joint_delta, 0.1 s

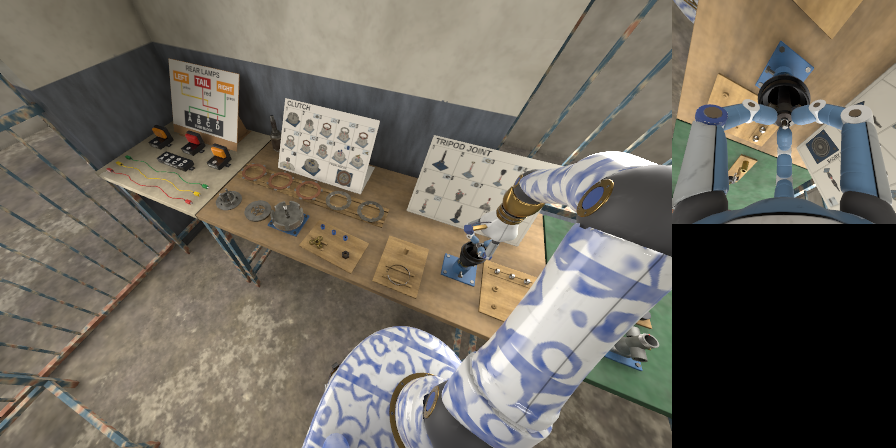R joints 9 30 3 102 -2 47 -10, 524 -52 960, 2 0 -100, 100 9 1, 19, tips 0 -17 131, 15 9 131, -15 9 132. Torso joints 568. Base. Camera 7 182 1583, 54 25 -81, 42 -91 0

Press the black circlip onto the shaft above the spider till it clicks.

R500500500500500500500511t500494500i505503500m495503500 B500500500
